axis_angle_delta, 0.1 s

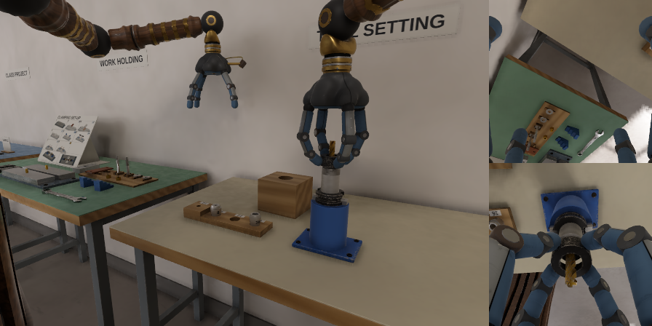R 539 -215 213, 0 0 -100, -60 -80 0, 42, tips 0 -30 179, 31 0 178, 0 32 179, -31 0 178. L 672 344 329, 0 0 -100, 0 -100 0, 195, tips 0 110 179, 110 0 179, 0 -110 179, -110 0 179. Camera -46 -514 336, 70 68 -21, 70 -72 -1

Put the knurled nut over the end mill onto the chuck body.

right position: 0.0 0.0 -1.0; rotation: 0.17 -0.98 -0.08 0.2; gripper: 2.7; thumb: 0.0 2.3 -1.2; index: -3.2 0.1 -1.8; middle: -0.1 -3.3 -1.8; ring: 3.2 -0.1 -1.8
left position: 0.0 0.0 0.0
